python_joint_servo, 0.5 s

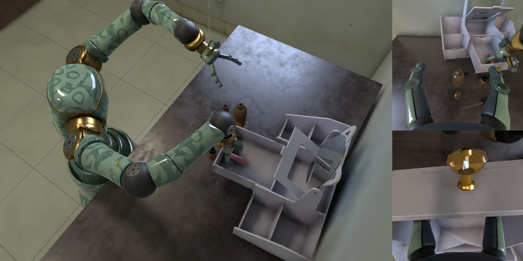R joints -41 133 60 84 99 -84 -19, 523 -270 73, 19 -16 -97, 63 77 0, 25, tips 0 -18 96, 0 19 97. L joints 126 25 -85 88 -94 43 -65, 552 -67 220, 60 -68 -43, -75 -66 0, 83, tips 0 49 96, 0 -49 96. Torso joints 124. Camera 396 -621 918, 3 48 -87, 98 -18 -6
right.servo_j([-0.715, 2.326, 1.043, 1.466, 1.735, -1.466, -0.330])
right.gripper.move(0.025)
right.move_thumb(0.000, -0.018, 0.096)
right.move_index(0.000, 0.019, 0.097)
left.servo_j([2.195, 0.444, -1.491, 1.538, -1.646, 0.743, -1.135])
left.gripper.move(0.083)
left.move_thumb(0.000, 0.049, 0.096)
left.move_index(0.000, -0.049, 0.096)
torso.move(0.124)

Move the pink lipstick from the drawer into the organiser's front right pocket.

right.gripper.move(0.002)
right.move_thumb(0.000, -0.012, 0.096)
right.move_index(0.000, 0.013, 0.097)
left.move_thumb(0.000, 0.050, 0.096)
